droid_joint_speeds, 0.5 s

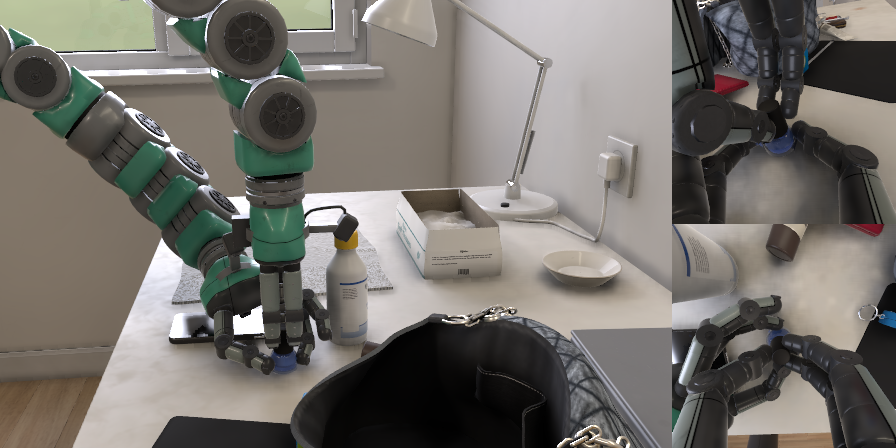R joints -13 15 26 17 -40 21 102, 654 -392 48, 1 -1 -100, -33 -94 1, 8, tips 0 -19 144, 12 6 145, -12 6 146. L joints -63 26 27 13 74 19 -51, 649 -389 19, 7 -92 -38, -98 1 -22, 38, tips 0 16 144, 12 -54 147, -12 -24 147. Camera 407 -1041 390, 41 86 -30, 90 -44 -2

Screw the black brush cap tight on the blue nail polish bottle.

[0.00, 0.00, 0.00, 0.00, 0.01, 0.00, 0.04, 1.00, 0.000, 0.000, 0.000, 0.000, 0.000, 0.000, 0.000, 0.000, 0.000, 0.00, 0.00, 0.00, 0.00, 0.00, 0.00, 0.00, 0.82, 0.000, 0.000, 0.000, 0.000, 0.000, 0.000, 0.000, 0.000, 0.000]
